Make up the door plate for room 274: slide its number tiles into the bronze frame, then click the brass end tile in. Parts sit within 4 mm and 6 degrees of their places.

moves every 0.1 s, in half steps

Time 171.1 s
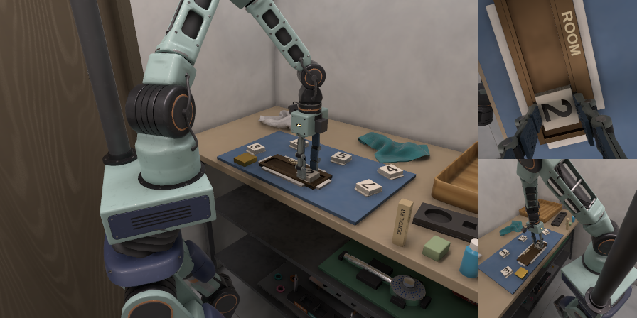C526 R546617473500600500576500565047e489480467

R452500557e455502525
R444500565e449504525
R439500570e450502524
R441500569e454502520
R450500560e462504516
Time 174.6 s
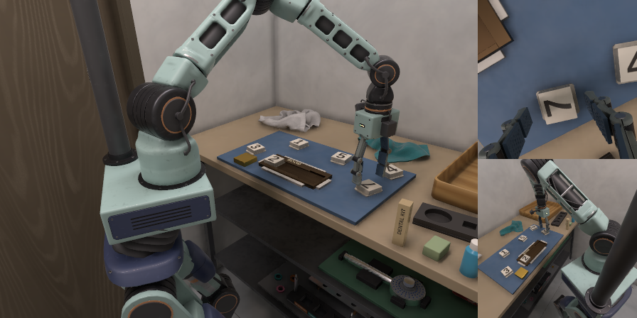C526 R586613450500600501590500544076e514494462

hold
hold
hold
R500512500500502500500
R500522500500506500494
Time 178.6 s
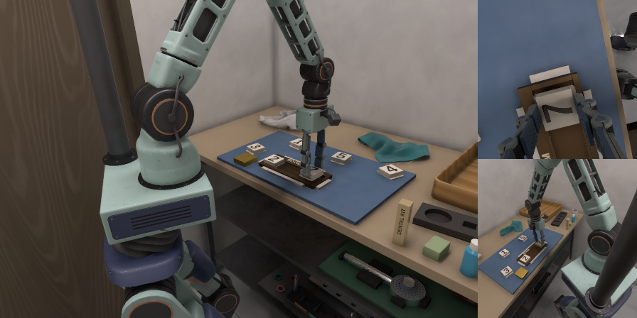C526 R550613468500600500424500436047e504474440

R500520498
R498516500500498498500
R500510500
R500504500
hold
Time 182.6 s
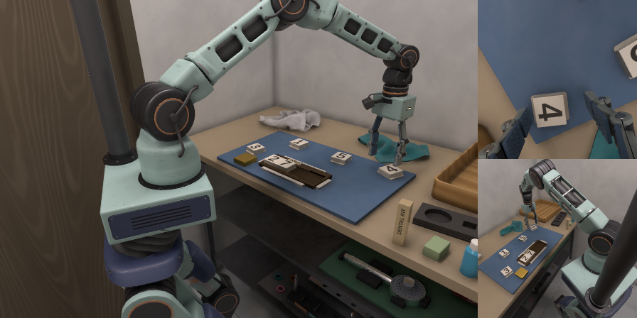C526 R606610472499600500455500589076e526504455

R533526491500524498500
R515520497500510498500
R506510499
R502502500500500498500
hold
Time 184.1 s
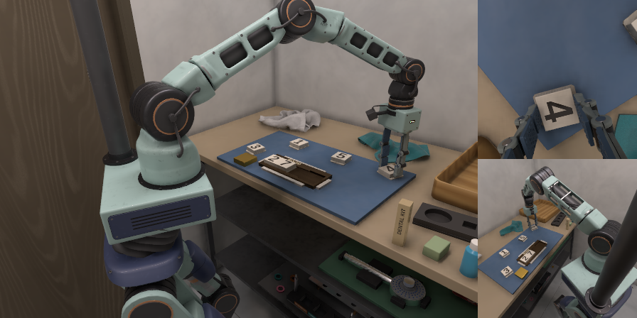C526 R609618470500600500466500594047e530511455

R477456501500512500500
R449444499500530498500e451436518
R422452499498546500500
R402462498498558502500
R386474497500566502500
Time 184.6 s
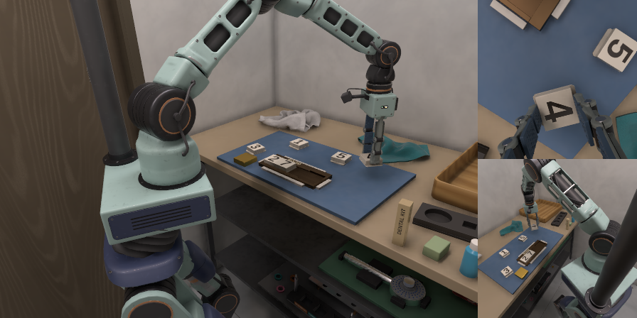C526 R590605470501600501504499600047e516494459

R380488498500570502500
R380498498498570502500
R382508498498570502500
R392516498500564502500e431470517
R408522498500554502500
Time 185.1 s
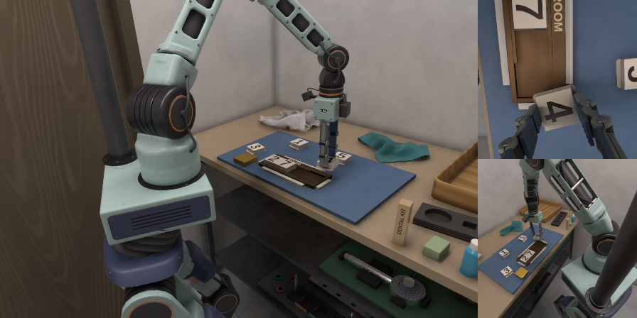C526 R559607469501600501563499578047e493479462

R429526498499542504500
R453526500500528502500
R471526500500516502500
R488516499500508502500
hold
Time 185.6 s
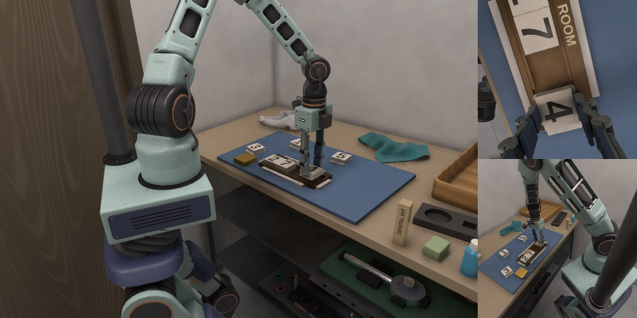C526 R549613469500600500577500564047e489479465

hold
hold
R500508502500498500500
R500514502
R502516500
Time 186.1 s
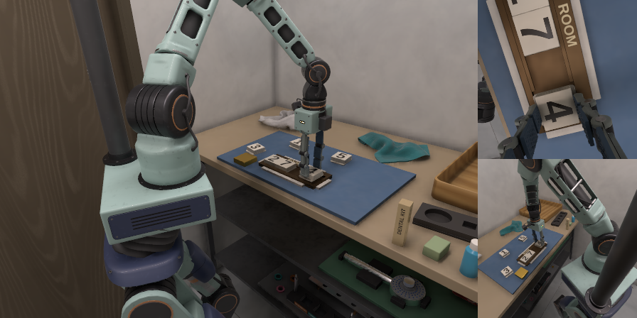C526 R549615469500600500576500565047e489480466

R502514498
R500512500
R500508500
R500504500
R500502500
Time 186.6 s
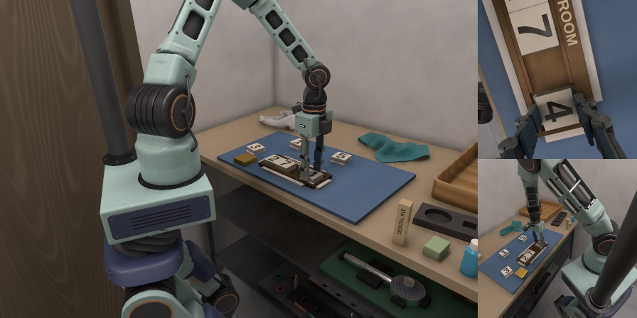C526 R549617469500600500576500565047e491481466

hold
hold
R494502507
R486502517
R475502527
R470502534
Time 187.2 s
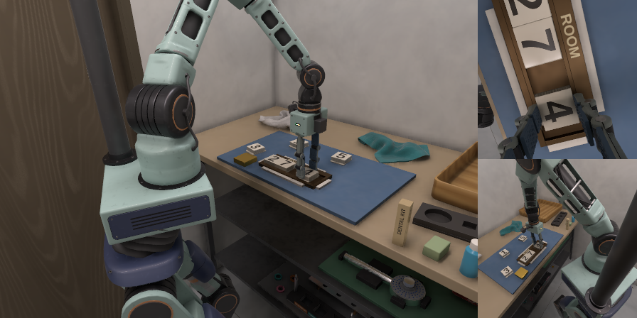C526 R546617473500600500576500565047e489481467

R470502534
R473502531
R478502524
R484502517
R492502508500500500500
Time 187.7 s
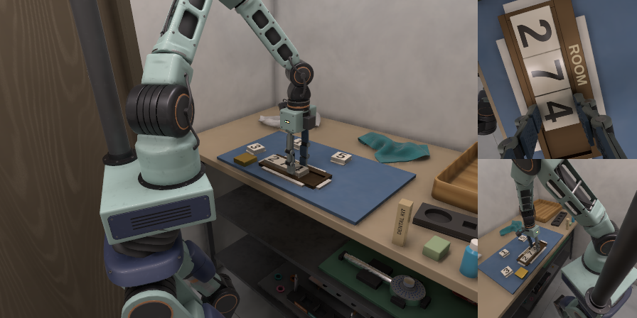C526 R540617480500600500576500565047e484480469

hold
hold
R500502502500498500511
hold
hold
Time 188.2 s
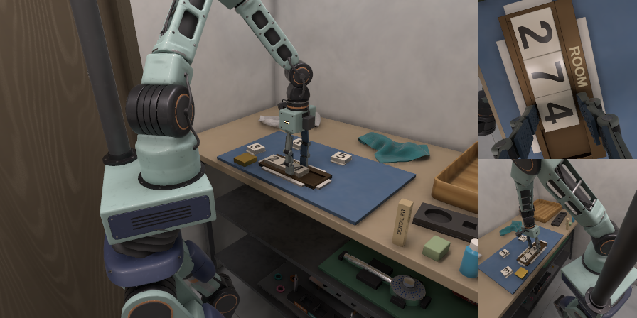C526 R540617480500600501576499565058e484480469

hold
R493488503500500500518
R483468511
R464458525
R439460542
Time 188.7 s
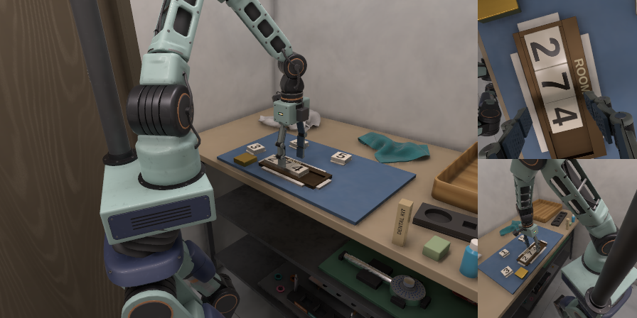C526 R535611484500600501576499565076e478477467

R421470552498500502500
R413482558e430490503
R410494562
R410504562500500500500
R418512555
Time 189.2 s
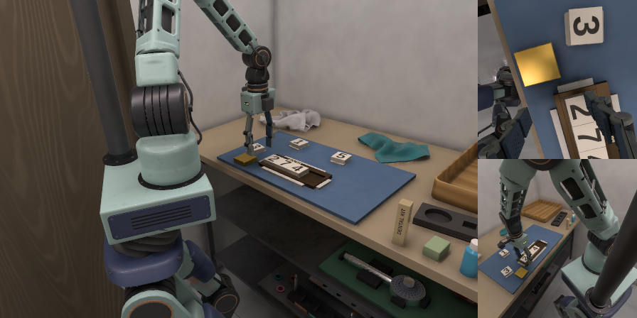C526 R511608500501600500576500565076e461474467

R430518546
R449524534
R468526524
R483522513
hold
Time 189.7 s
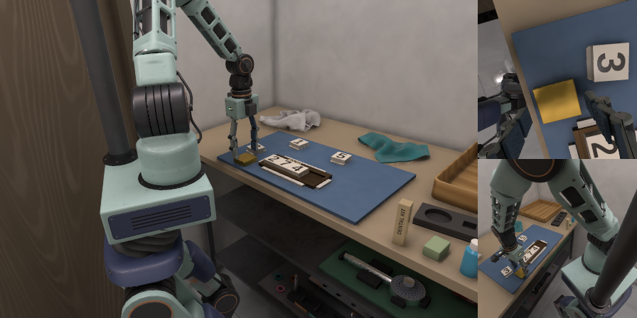C526 R500614507500600500576500565076e455477471

hold
hold
hold
R499512504
R498520508
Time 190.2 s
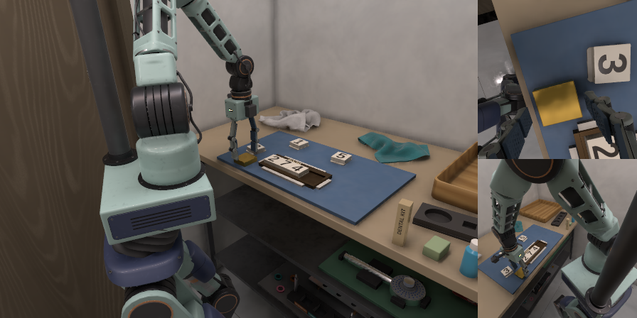C526 R500615507500600500576500565076e455478472

R501520506
R500512502500500500470
R500508498
R500504500
R500502500
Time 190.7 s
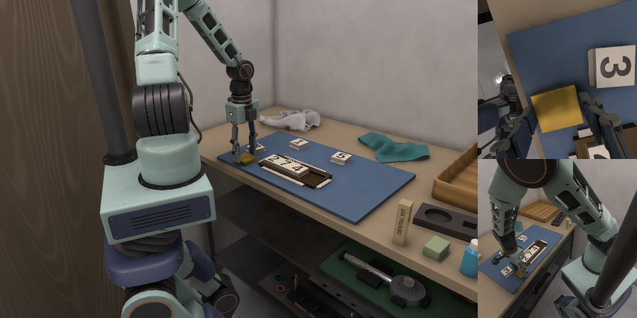C526 R500618508500600500576500565059e456480474

hold
hold
hold
hold
R505480495
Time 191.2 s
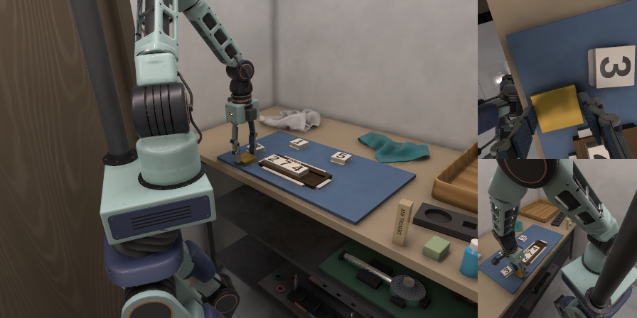C526 R501618508500600500576500565059e456480474

R515460489
R535448473
R555450457
R568460445
R575470439e533488481
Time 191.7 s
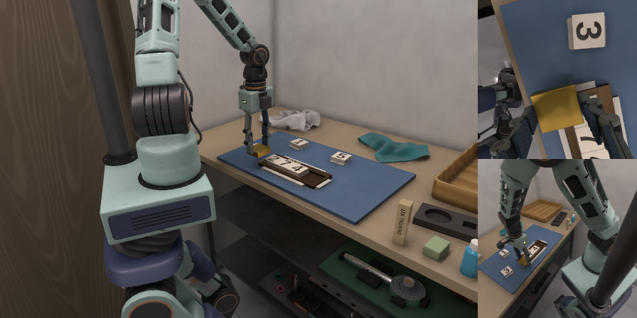C526 R513605497500600501576500565059e460473465

R578482437
R580490438
R580498438
R578502437
R575508439
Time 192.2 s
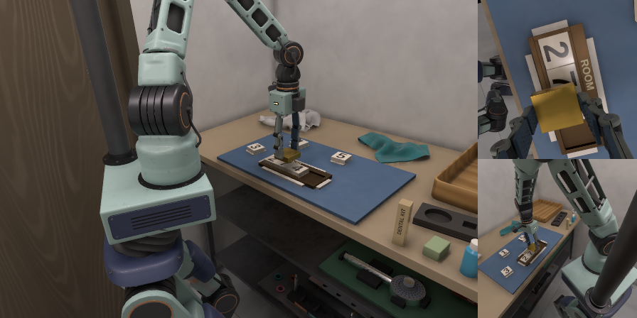C526 R535604480500600500576500565059e473473463

R572512444
R564518453
R552524460
R535526473500502498500
R518524486
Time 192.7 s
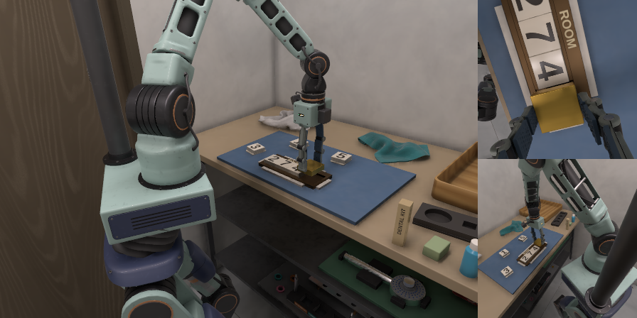C526 R549610469500600500576500565059e486477464

R507514495
R502504498
hold
hold
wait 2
R500508500
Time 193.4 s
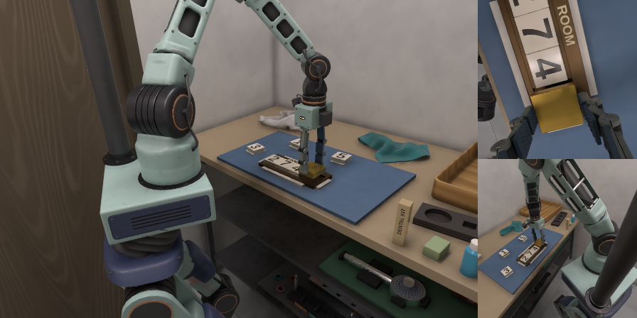C526 R550611469500600500576499564059e488478464

R500518500
R500524500
R500522500
R500516500
R500510500
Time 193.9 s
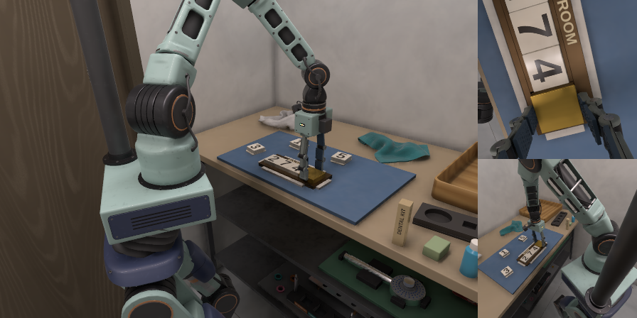C526 R550616469500600500576500564059e491481466

R500504500
hold
hold
R500508500
R500512500
R500518500
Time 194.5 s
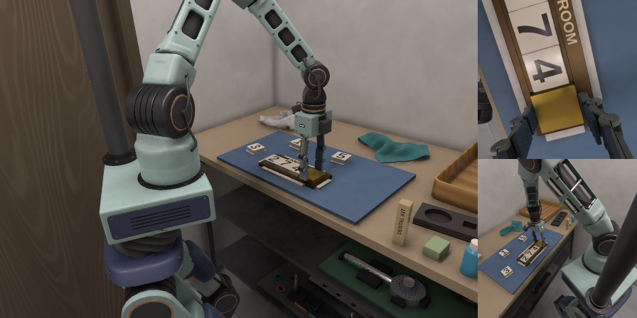C526 R550617469501600500576499564059e491481466

R500522500
R500526500
R500528500
hold
hold
R500516500
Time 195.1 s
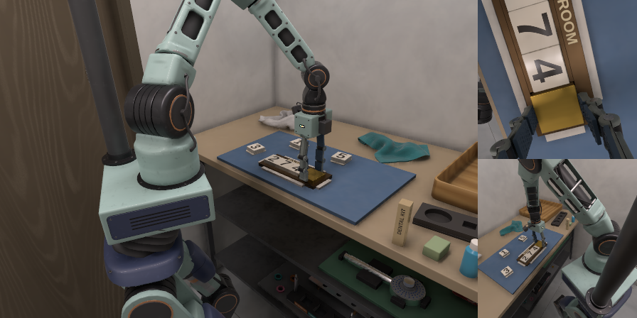C526 R549617469501600500576499564059e491481466

R500506500e497504505
R500498500
R500492500
hold
hold
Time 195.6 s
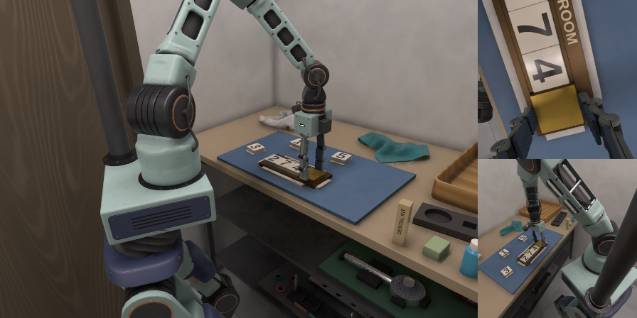C526 R549616469501600499576500564059e490481467

hold
R500496500
hold
R500500500
R500504500502500502513
hold
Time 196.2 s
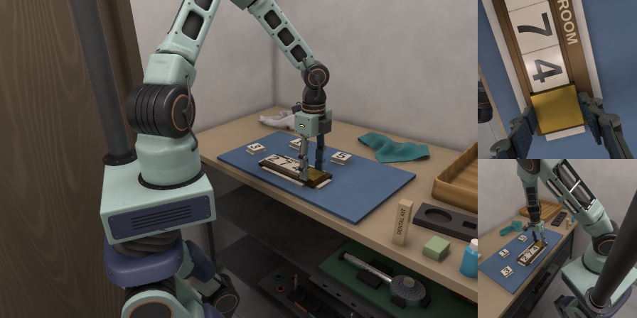C526 R550617469500600500576500564062e490481467

hold
hold
R500498502500500500513
R500484500
R500466500500500500533
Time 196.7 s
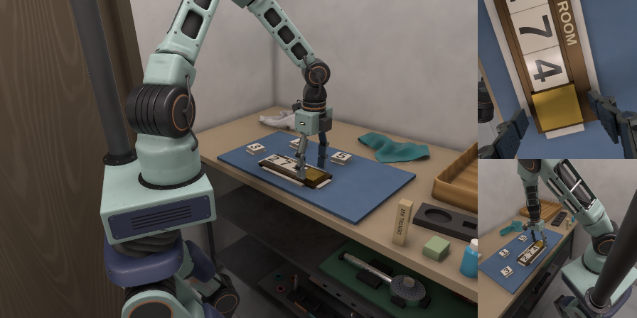C526 R550614469500600500576500564087e490480466

R500442500
R500424500500500500540
R500410500500500500536
R500410500
R498424500
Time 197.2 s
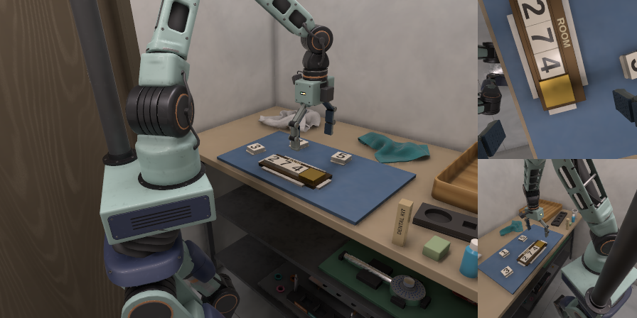C526 R549592469501600501576499564138e480471457

R498446500
R500470500
hold
R502500500
hold
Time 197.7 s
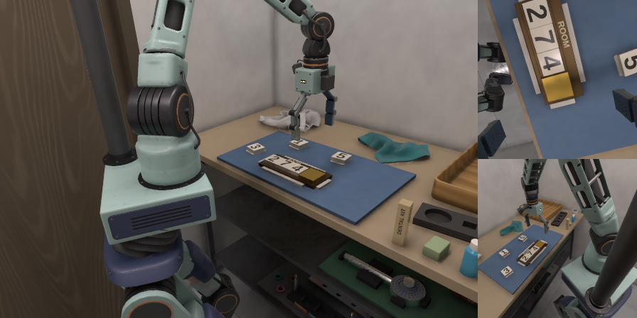C526 R549587469500600500576500564138e477468454

hold
hold
hold
hold
hold
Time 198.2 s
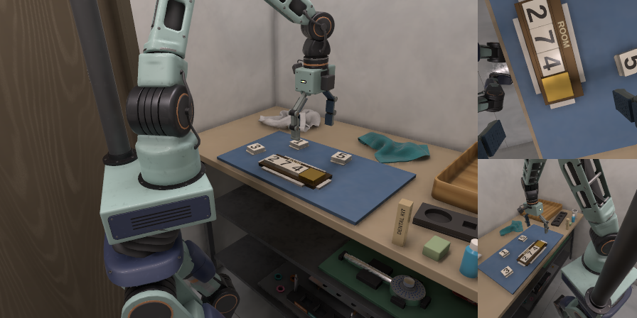C526 R549587469500600500576500564138e477468454

hold
hold
hold
hold
hold
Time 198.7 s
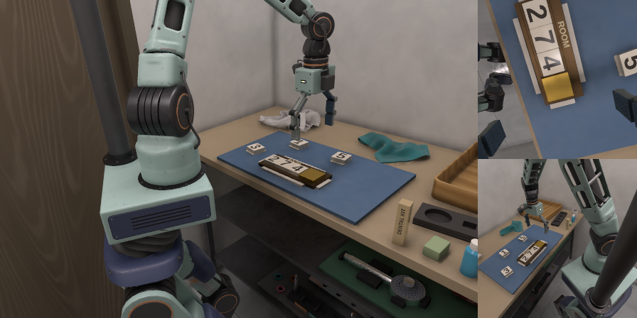C526 R549587469500600500576500564138e477468454

done
